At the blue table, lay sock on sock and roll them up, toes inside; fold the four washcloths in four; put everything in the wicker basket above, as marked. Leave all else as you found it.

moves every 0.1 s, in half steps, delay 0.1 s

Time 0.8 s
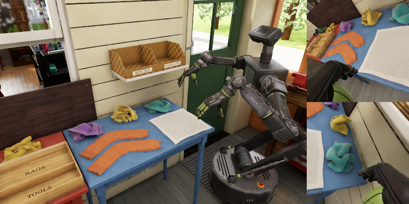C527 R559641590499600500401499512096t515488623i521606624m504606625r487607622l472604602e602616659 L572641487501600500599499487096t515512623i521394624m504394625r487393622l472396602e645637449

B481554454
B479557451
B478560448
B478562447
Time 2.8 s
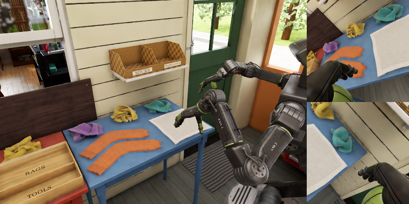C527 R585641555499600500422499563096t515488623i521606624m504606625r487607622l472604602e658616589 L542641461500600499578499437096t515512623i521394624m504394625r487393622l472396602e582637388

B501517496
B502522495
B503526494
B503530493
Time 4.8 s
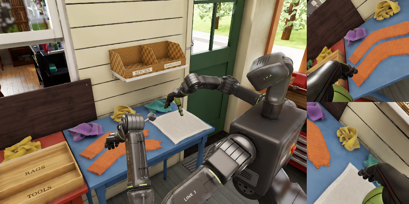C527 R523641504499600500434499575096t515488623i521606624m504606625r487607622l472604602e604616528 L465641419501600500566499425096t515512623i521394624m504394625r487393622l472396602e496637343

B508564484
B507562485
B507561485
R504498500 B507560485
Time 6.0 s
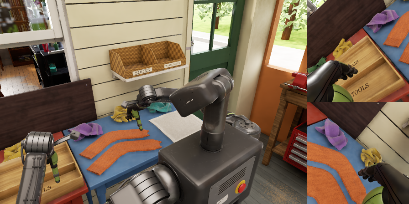C527 R472641474500600500444499583096t515488623i521606624m504606625r487607622l472604602e553616485 L403641397501600500556499417096t515512623i521394624m504394625r487393622l472396602e421637316

B504532492
B503527493
B502522495
B502518496
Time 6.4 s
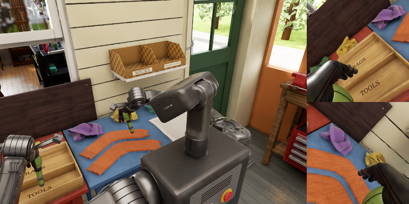C527 R464641470500600500445499584096t515488623i521606624m504606625r487607622l472604602e546616481 L394642394501600500554499416096t515512623i521394624m504394625r487393622l472396602e411637314

B501514497
B501509498
hold
hold
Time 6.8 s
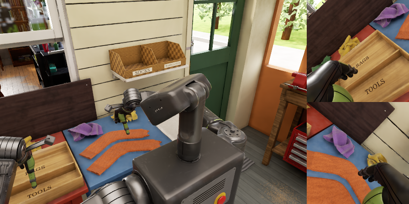C527 R460641468499600500446499584096t515488623i521606624m504606625r487607622l472604602e541616478 L389641393501600500554499416096t515512623i521394624m504394625r487393622l472396602e405637312

hold
hold
hold
R501498502t500503501i500497501m500496500r500497500l500498501 L502498503t500497501i500503501m500504500r500504500l500502501
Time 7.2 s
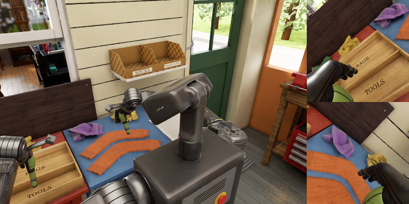C527 R460641469499600500446499584096t515488623i521606624m504606625r487607622l472604602e541616478 L390641393501600500554499416096t515512623i521394624m504394625r487393622l472396602e405637312

R503498505t500512501i500488501m500488500r500488500l500491505e506488501 L506498510t500489501i500512501m500512500r500512500l500509505
R508498509m500488500r500488500l500492504e511480502 L510496520t500488501m500512500r500512500
R509500513t500512500i500489500m500488500r500489500l501493504e511484502 L513498527t500488500i500511500m500512500r500512500l501507503
R508500516t500511500i500489500m500488500r500488500l501489503 L515498538t500489500i500511500m500512500r500512500l501511503
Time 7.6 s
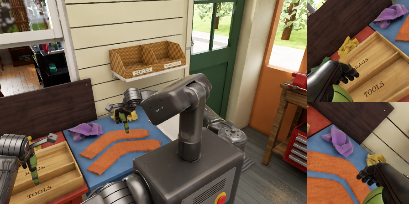C527 R461641470499600500446499584079t515500624i521594626m504594625r488595622l472595607e542614478 L391641396501600499554499416079t515500625i521406625m504406625r488405622l472404607e404635313

R508502521t500513500i500489500m500488500r500488500l500489502 L517500546t500488500i500512500m500512500r500512500l500512502
R511504524t500512500i500489500m500489500r500488500l500492501 L520504554t500488500i500511500m500511500r500511500l499510500
R512504526t500504500i500499500m500499500r500495500l500496500 L522506560t500496500i500501500m500501500r500504500l500503499
R511506529t501514498i500494499m500497499r500496500l500496500 L525506565t501486498i500505499m500503499r500503500l500501499
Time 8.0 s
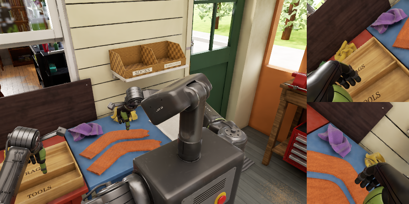C527 R462642475499600500446499584051t515514624i521580626m504580625r488580622l473583609e546614479 L394642407501600499554499416051t515486625i521420626m504420625r488420622l472420610e400636322

R512508530t500501500i500498500m500499500 L528508565t500499500i500502500m500501500r500502500
R513510527t501511498i500491499m500494499r500499500 L528508565t500488498i500509499m500506499
R513510527500500500500t499496500i500500501m500498500 L526510564t499504500i500501500m500502500
R511510529i500501500 L526512564i500499500
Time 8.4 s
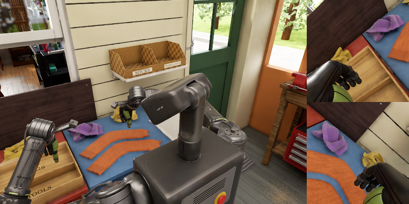C527 R464645482500600500446499584038t516522623i521574625m504577625r488578622l473580609e549615480 L399645422501600499554499416038t515477623i521426625m504423625r488422622l473420609e399641340

R511512529t499494501i500503500 L526512564501498502500t500506501
R511514529 L526512564
R511514529 L526514564i500499500
R511512529500500500500 L526514564
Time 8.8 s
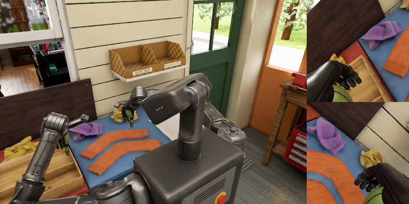C527 R466648488500600500446500584046t515516624i521577625m504577625r488578622l473580609e553617481 L404648436500600500554500416045t515483624i521423625m504423625r488422622l473420609e401644354

R510512527 L526514564
R510516527 L530516566
R511518529 L531516568
R509520530 L532518569
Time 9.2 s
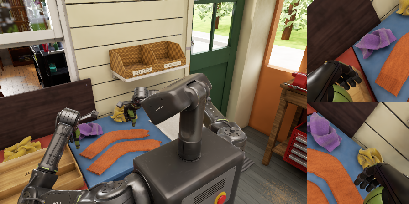C527 R468652495500600500446500584046t515516624i521577625m504577625r488578622l473580609e556619481 L410652451500600500554500416046t515484624i521423625m504423625r488422622l473420609e404645367

R509520530 L532520569
R510524527 L530524566
R509526525 L526528559
R507528522 L521530548
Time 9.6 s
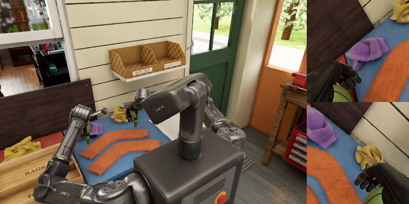C527 R470657501500600500446500584046t515516624i521577625m504577625r488578622l473580609e559622481 L416657466500600500554500416046t515484624i521423625m504423625r488422622l473420609e410646380

R506530517 L516530537
R505536511 L512534526
R504536507 L508536516
R503532505 L505534508
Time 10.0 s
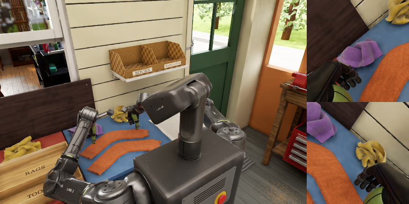C527 R471666505500600500446500584046t515516624i521577625m504577625r488578622l473580609e561626481 L419666474500600500554500416046t515484624i521423625m504423625r488422622l473420609e415649386

R502530503 L502532503
R501522502 L503524501
R503514501 L503514501
R502506499 L500504500
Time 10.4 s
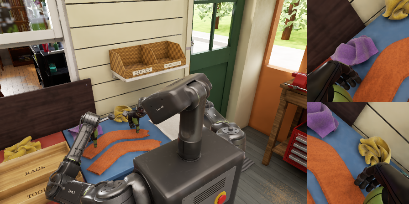C527 R471671506500600500446500584046t515516624i521577625m504577625r488578622l473580609e561628481 L420671475500600500554500416046t515484624i521423625m504423625r488422622l473420609e416652385

hold
L501498497
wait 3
L501496497
R502496496
hold
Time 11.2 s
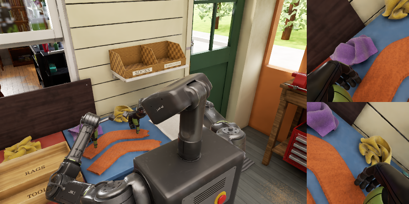C527 R471672506500600500446500584046t515516624i521577625m504577625r488578622l473580609e561629481 L420672475500600500554500416046t515484624i521423625m504423625r488422622l473420609e416652385

R502496499 L502496499
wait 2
L501498497
R501502497 L501502497
R501504497 L501504497
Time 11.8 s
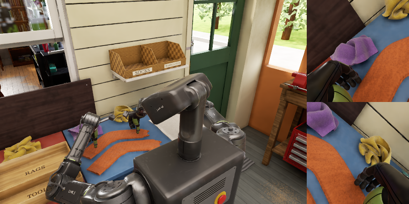C527 R471671506500600500446500584046t515516624i521577625m504577625r488578622l473580609e561629481 L420671475500600500554500416046t515484624i521423625m504423625r488422622l473420609e416652385

R501504497 L502504499
R502504499 L502504499
R502504499 L501504497
R502502499 L501504497
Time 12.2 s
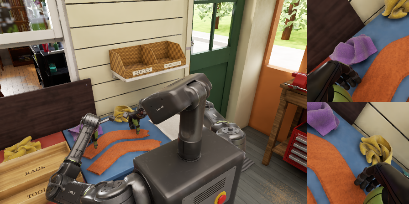C527 R471673506500600500446500584046t515516624i521577625m504577625r488578622l473580609e561629481 L420673475500600500554500416046t515484624i521423625m504423625r488422622l473420609e417653385

R502502499 L501502497
R502504499 L502502499
R502504499 L502504499
R501504497 L502504499
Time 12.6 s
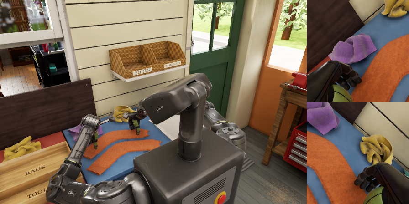C527 R471674506500600500446500584046t515516624i521577625m504577625r488578622l473580609e562630481 L420674475500600500554500416046t515484624i521423625m504423625r488422622l473420609e417653384

R499504498 L499502498
R499504498 L499502498
R502502499 L501504497
R502502499 L502502499
